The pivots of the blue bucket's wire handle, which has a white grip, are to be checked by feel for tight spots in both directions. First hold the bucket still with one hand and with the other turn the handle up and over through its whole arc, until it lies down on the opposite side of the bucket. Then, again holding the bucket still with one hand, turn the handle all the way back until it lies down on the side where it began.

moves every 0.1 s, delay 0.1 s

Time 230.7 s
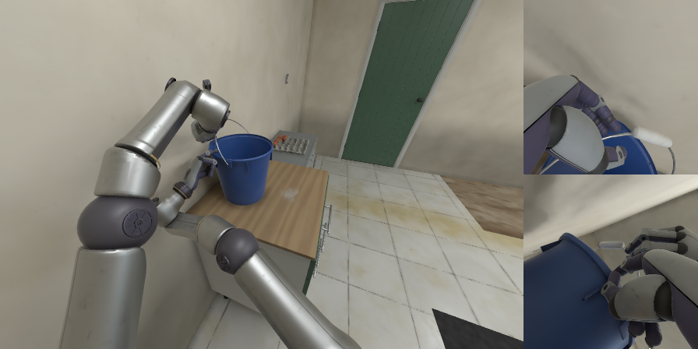C534 R459585394574528561491414550000t536586604i529617636m506528583r489525577 L458551412526537589592461490021t516465637i524431638m505424638r486429634

R485495462497498502500i501506497
R487497462497498502500i501506498 Lt500500499i500499500m500504500
R497498464497498501500 Li500501500m500502500
R510498468496499501500 Lt500499500i500501500r500501500
R528498484496501502500 L500500500
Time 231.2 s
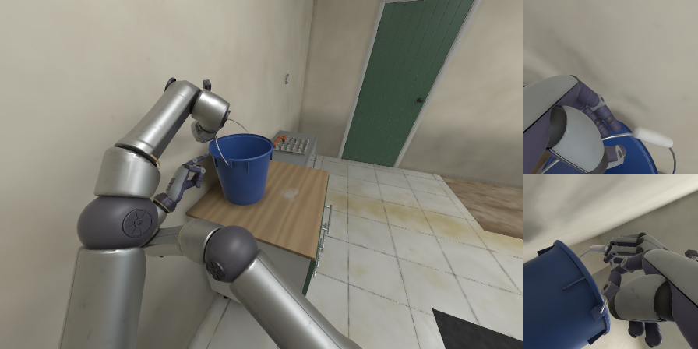C534 R456584375571533563490417554000t536586604i529624633m506528583r489525577 L458551411526537589592461489018t517465636i524432638m506428638r487431634

R540499500
R543501513498502502500 Lm500501500r500501500
R538501517498502502500
R535502519499502502500 Li500501500
R533502518499502502500 Lt500499500r500501499
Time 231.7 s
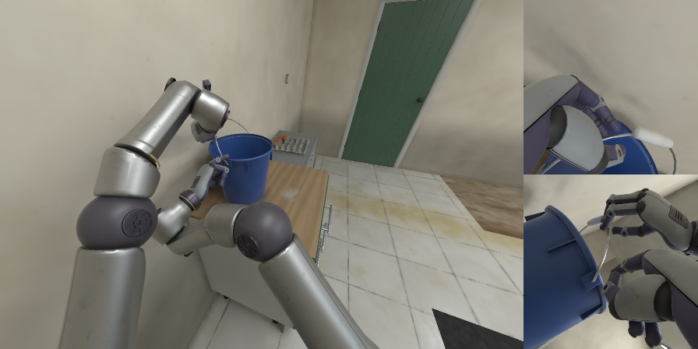C534 R476584380571537560494418557000t536586604i529624633m506528583r489525577 L458551411526537589592461489017t517464637i524432638m506429638r487432634

R524501512 Lm500501500
R512501506
R503508502 Lm500501500
R501514501500501500500 Li500501500m500501500r500499500
R500511500
